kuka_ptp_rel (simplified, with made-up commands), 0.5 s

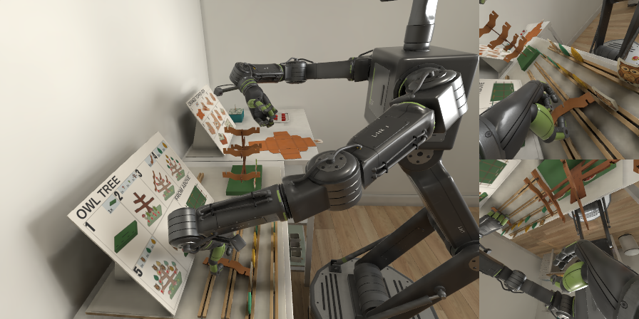R joints 85 22 -79 76 -43 83 -57, 429 68 297, -48 88 2, -25 -11 -96, 18, tips 15 30 125, 24 63 126, 6 63 126, -10 40 66, -21 39 59. L joints 66 43 -74 34 115 -90 -116, 509 395 15, 0 0 -100, 19 98 0, 19, tips 17 -23 106, 17 -71 107, 6 -43 74, -10 -40 66, -22 -39 60. Torso joints 445. Base. Camera 339 877 554, 20 -87 -44, -98 -19 -7

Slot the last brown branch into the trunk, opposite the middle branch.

R: GRIP(17.7)
L: PTP_REL {A1 -0.43, A2 -0.70, A3 0.11, A4 -1.28, A5 -0.12, A6 0.18, A7 -0.84}
L: GRIP(19.1)
